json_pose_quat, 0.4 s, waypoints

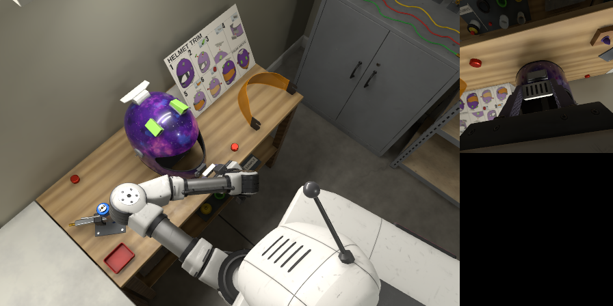R 520 -297 905, 67 -12 -74, 17 99 0, 55. Base. Camera 259 133 2083, 19 -41 -89, -86 -51 5
{"arm": {"position": [0.520, -0.297, 0.905], "rotation": [0.361, 0.077, 0.929, -0.033], "gripper": 0.055}, "base": [0.000, 0.000, 0.000]}

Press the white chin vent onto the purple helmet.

{"arm": {"position": [0.521, -0.297, 0.897], "rotation": [0.373, 0.081, 0.924, -0.036], "gripper": 0.046}}
